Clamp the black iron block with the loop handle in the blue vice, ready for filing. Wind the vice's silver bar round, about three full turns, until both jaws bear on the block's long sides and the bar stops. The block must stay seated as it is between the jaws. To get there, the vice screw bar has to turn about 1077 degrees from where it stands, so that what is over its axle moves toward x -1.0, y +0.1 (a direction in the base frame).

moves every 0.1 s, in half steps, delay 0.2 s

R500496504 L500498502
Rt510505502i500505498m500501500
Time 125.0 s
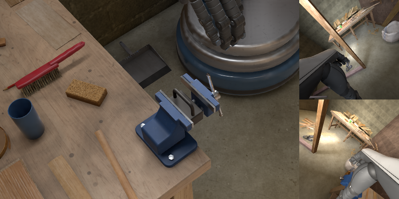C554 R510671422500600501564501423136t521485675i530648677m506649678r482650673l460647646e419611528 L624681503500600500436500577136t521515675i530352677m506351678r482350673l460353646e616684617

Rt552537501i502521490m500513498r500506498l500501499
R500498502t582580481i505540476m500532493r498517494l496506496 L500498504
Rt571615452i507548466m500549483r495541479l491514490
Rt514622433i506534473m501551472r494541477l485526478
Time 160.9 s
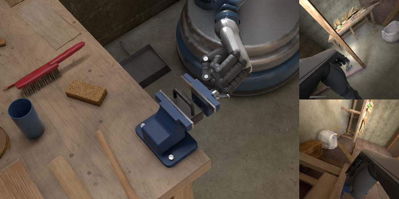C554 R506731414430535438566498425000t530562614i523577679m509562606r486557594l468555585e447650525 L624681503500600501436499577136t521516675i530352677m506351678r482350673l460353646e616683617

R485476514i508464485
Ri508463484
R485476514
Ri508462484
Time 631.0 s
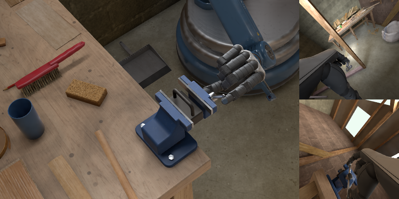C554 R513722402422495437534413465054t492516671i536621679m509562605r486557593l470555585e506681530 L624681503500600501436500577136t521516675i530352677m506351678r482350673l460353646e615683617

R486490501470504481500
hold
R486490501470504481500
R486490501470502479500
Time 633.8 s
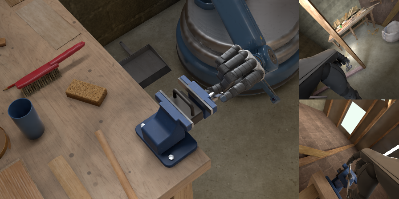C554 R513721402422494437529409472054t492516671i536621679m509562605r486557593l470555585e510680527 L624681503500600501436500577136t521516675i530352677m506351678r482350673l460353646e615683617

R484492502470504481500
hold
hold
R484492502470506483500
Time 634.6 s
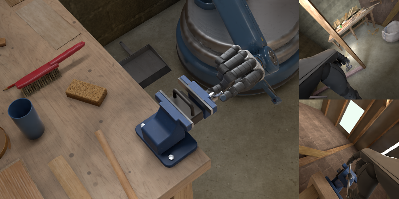C554 R513721402422494438528407474054t492516671i536621679m509562605r486557593l470555585e511680526 L624681503500600500436500577136t521516675i530352677m506351678r482350673l460353646e615683617

hold
hold
R484492502470506481500
hold
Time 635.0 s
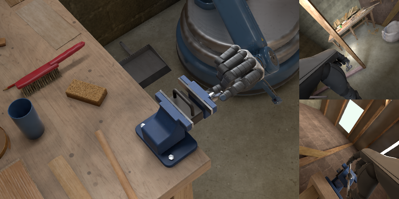C554 R513721402422494437527407475054t492516671i536621679m509562605r486557593l470555585e511680526 L624681503500600501436500577136t521516675i530352677m506351678r482350673l460353646e615683617

hold
hold
R484490504470504481500
hold
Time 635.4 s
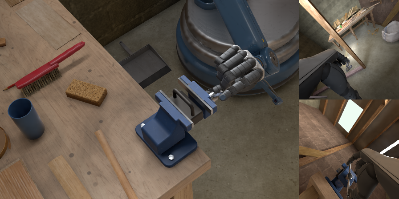C554 R513721402422494438526406476054t492516671i537621679m509562605r486557593l470555585e512680525 L624681503500600500436500577136t521516675i530352677m506351678r482350673l460353646e615683617

hold
R486490501472506483500
R486490501470506481500
hold
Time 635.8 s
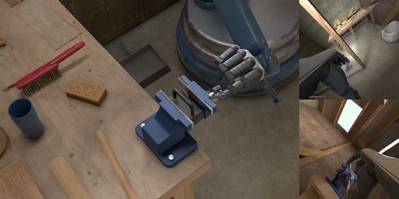C554 R513721403422494437525406477054t493516671i537621679m509562605r486557593l470555585e512680525 L624681503500600501436500577136t521516675i530352677m506351678r482350673l460353646e615683617

Ri467510495
R484492504
R484492504470506481500
hold
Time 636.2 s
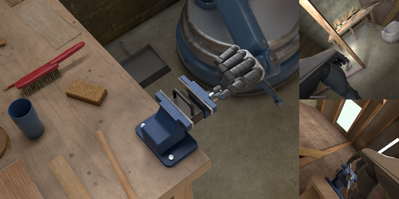C554 R513721403422494438524405478054t492516671i537621679m509562605r486557593l470555585e513680524 L624681503500600500436500577136t521516675i530352677m506351678r482350673l460353646e615683617

hold
hold
R484490504472506483500i467509495
hold
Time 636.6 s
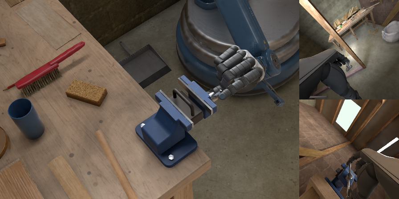C554 R513721403422494438523405480054t492517671i537621679m509562605r486557593l470555585e514680524 L624681503500600500436500577136t521516675i530352677m506351678r482350673l460353646e615683617

hold
R486492503483504490500
R486494503492504497500
R487494505496502500500e511500493
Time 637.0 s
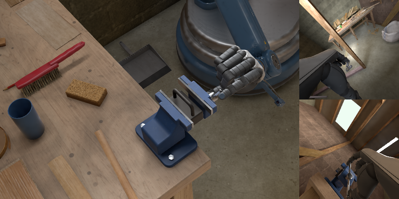C554 R513721403422494438524405480054t493516671i536621679m509562605r486557593l470555585e515680523 L624681503500600501436500577136t521516675i530352677m506351678r482350673l460353646e615683617

R487494505498502500500t523484501i471507495
R487496509498500500500i475506495
R487494511500498502500t521486501i480505496
R487494513500498504500t521487501i483504496
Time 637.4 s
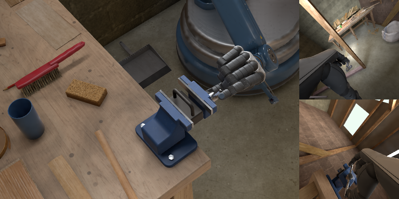C554 R513722402421494439533412466060t499512672i523624678m509562605r486557593l470555585e510681528 L624681503500600501436500577136t521516675i530352677m506351678r482350673l460353646e615683617

R488494515503500506500i486503497
R490496515503500506500t517489500
R491498513507498507500i489501498
R493496511509498509500t510495500i490498499
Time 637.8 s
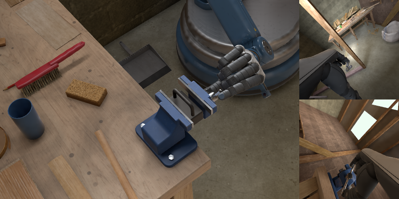C554 R512722403421496438541421454066t512506673i517626677m509562605r486557593l470555585e503681534 L624681503500600501436500577136t521516675i530352677m506351678r482350673l460353646e615683617

R495496511511498513500t504499500i491495499
R497496506516500514500t500508503i493493499 L500498502
R501496508518500514500t498511503i493492499
R511496511513498511500t500511503i500495500
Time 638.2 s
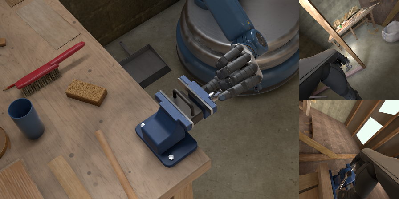C554 R511722404422495437548431446074t523499673i517627677m509562605r486557593l470555585e497681539 L624681503500600500436500577136t521516675i530352677m506351678r482350673l460353646e615683617

R520498520509498507500t504506501i503497500
R529496525509500507500t500503500i503499500
R531496527513500511500t499501500e505506532 L500498504
R522498518522500516500i502500500
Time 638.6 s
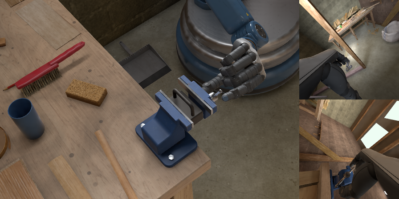C554 R514722407423496437553441439059t524511676i519621677m509562605r486557593l470555585e493681543 L624681503500600501436500577136t521516675i530352677m506351678r482350673l460353646e615683617

R509496509526500519500 L500498504
R500496504528500521500
R500496504530498521500
R500496502530498521500
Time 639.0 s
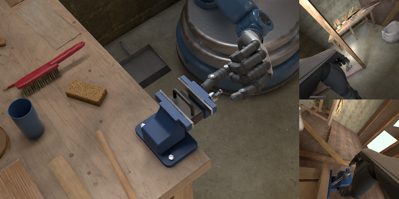C554 R518722409422497437558458430059t522511676i521621677m509562605r486557593l470555585e493681550 L624681503500600500436500577136t521516675i530352677m506351678r482350673l460353646e615683617

R500494502530500521500
R500494502530500521500e494498517
R500496504530500521500e483496506
R500496502530498521500
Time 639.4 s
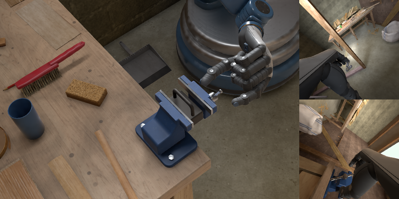C554 R518722409422499437563485423059t522511676i522621677m509562605r486557593l470555585e491681557 L624681503500600501436500577136t521516675i530352677m506351678r482350673l460353646e615683617

R500496502530500521500 L500498502
R500496504530500521500e530508521
R500496504530500521500
R500494502530500521500
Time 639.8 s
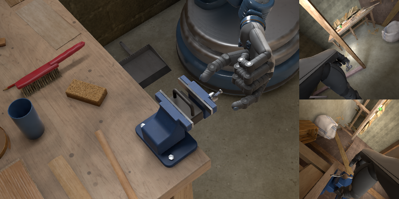C554 R518722409423500437563513423059t522511676i522621677m509562605r486557593l470555585e490681559 L624681503500600501436500577136t521516675i530352677m506351678r482350673l460353646e615683617

R500496500530500521500
R500496500530500521500
R500496502530502521500
R500496502530502521500
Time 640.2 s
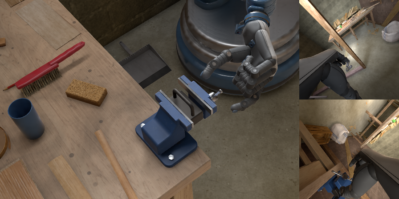C554 R518723409423502437559539429059t522511676i522621677m509562605r486557593l470555585e494682561 L624681503500600500436500577136t521516675i530352677m506351678r482350673l460353646e615683617

R500496502530500521500
R502496502530500521500
R502496502530502521500
R500496502530502521500
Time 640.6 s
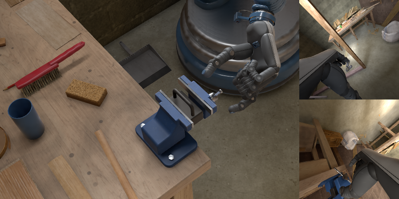C554 R518722409422503437550563441059t522511676i522621677m509562605r486557593l470555585e494682556 L624681503500600500436500577136t521516675i530352677m506351678r482350673l460353646e615683617

R500496502530502521500
R500498502530502521500
R500496502530502521500
R500496500528504521500
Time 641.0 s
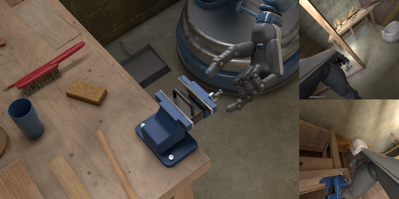C554 R518723410422504438538582457059t522511676i522621677m509562605r486557593l470555585e496682549 L624681503500600500436500577136t521516675i530352677m506351678r482350673l460353646e615683617

R500496500528504521500
R500496502530502521500
R500496502530502521500e534498460
R500496502531502523500
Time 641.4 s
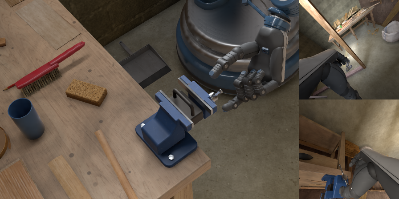C554 R518722409421504439524594475059t522511676i522621677m509562605r486557593l470555585e500682541 L624681503500600500436500577136t521516675i530352677m506351678r482350673l460353646e615683617

R500496502529502523500
R500498502528504521500
R500498502530504521500
R502496500530502521500
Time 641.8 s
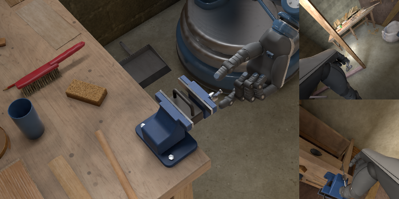C554 R518722409420504440509599494059t522511676i522621677m509562605r486557593l470555585e505681533 L624681503500600500436500577136t521516675i530352677m506351678r482350673l460353646e615683617

R500496500528502521500
R500496502528502521500
R500496502531502523500
R500496502531502523500
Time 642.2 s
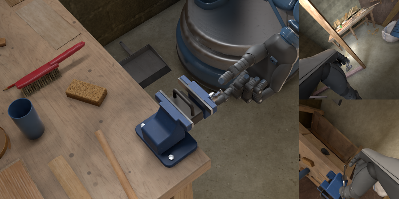C554 R518722409419504441491598519059t522511676i522621677m509562605r486557593l470555585e510680525 L624681503500600500436500577136t521516675i530352677m506351678r482350673l460353646e615683617

R500498502528502521500
R500498502528502521500
R502498502528502521500
R500496502530502521500
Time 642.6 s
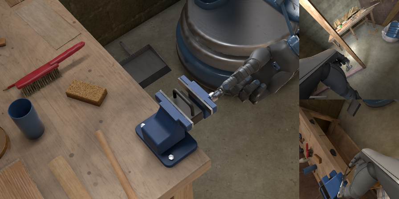C554 R518722409418503442475588540059t522511676i522621677m509562605r486557593l470555585e515678517 L624681503500600500436500577136t521516675i530352677m506351678r482350673l460353646e615683617

R500496500530502521500
R500496500528500521500
R500498502526500521500e538490478
R500498504517502512500
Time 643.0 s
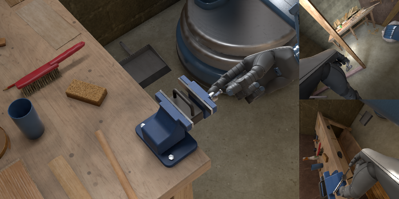C554 R518722409418502443462572558059t522511676i522621677m509562605r486557593l470555585e520675510 L624681503500600500436500577136t521516675i530352677m506351678r482350673l460353646e615683617

R502498504506502503500
hold
hold
R487496493
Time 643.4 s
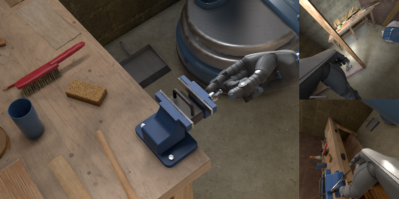C554 R518722409418502443457563565059t522511676i522621677m509562605r486557593l470555585e524674507 L624681503500600500436500577136t521516675i530352677m506351678r482350673l460353646e615683617

R476496484502502498500
R470496481502504498500
R474496483502504496500
R481496488498502496500
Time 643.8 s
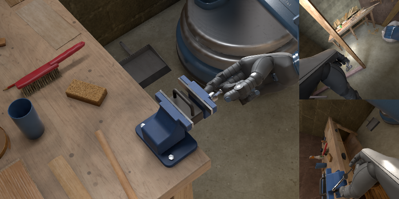C554 R515722407417503444458563566059t522511676i522621677m509562605r486557593l470555585e523673506 L624681503500600500436500577136t521516675i530352677m506351678r482350673l460353646e615683617

R487494491493500495500
R494496499485500490500
R498496502480500486500
R500496504478500484500
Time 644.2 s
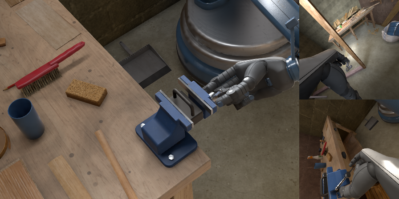C554 R511722404416504445461566565059t522511676i522621677m509562605r486557593l470555585e522672504 L624681503500600500436500577136t521516675i530352677m506351678r482350673l460353646e615683617

R498496502478500484500
R498496502481498488500
R500496500485498490500i498500501
R500498500485500490500
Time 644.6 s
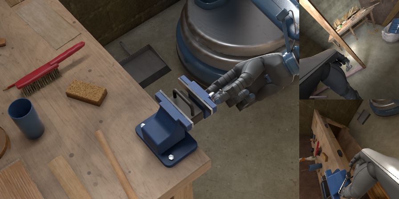C554 R511722404416505445469577555059t518511676i523621678m509562605r486557593l470555585e518674508 L624681503500600501436500577136t521516675i530352677m506351678r482350673l460353646e615683617

R500498502485500490500t503501500
R498498500485500490500t505501501
R498498500483498488500t507502501i497501499
R498498500481498488500t509502501i496501499e494510521
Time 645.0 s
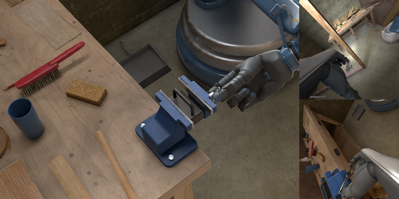C554 R511722404417506445474584548059t517511676i524621679m509562605r486557593l470555585e516675511 L624681503500600500436500577136t521516675i530352677m506351678r482350673l460353646e615683617

R498498498481500488500t512502501
R500498496480500486500t516502501i493502499
R500498496478498484500t519502501i492502499
R500498496474498483500t522502501i490503499
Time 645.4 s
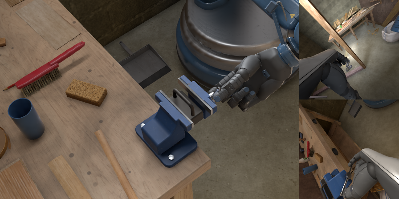C554 R511722405417506444479589541058t510512676i527620679m509562605r486557593l470555585e515677514 L624681503500600500436500577136t521516675i530352677m506351678r482350673l460353646e615683617

R500498496472500481500t525501501i488503499
R499498494470500479500t528501502
R499498494467498477500t531501501i486504498
R501498492465498478500t534501502i485504498
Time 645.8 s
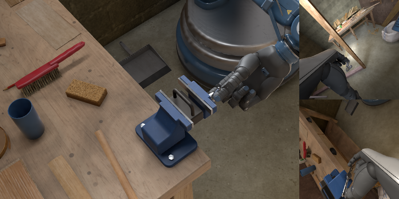C554 R510722405417507444483592536056t505513675i528619679m509562605r486557593l470555585e514677516 L624681503500600500436500577136t521516675i530352677m506351678r482350673l460353646e615683617

R501498492463498476500t536502502i483505498
R501498492459500474500t537501502i482505498
R499498492457500472500i479505497
R499498492457498470500t538500501i476505496
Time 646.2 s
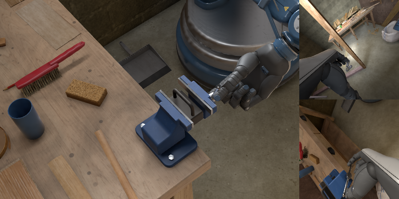C554 R511722405418507443487594531054t503515675i531619679m509562605r486557593l470555585e512678518 L624681503500600500436500577136t521516675i530352677m506351678r482350673l460353646e615683617

R497498492457498470500i472505496
R497498494457500470500t540498501i469505496
R496500496459500472500t540495502i469509497
R496500496461500474500t540493502i468511496
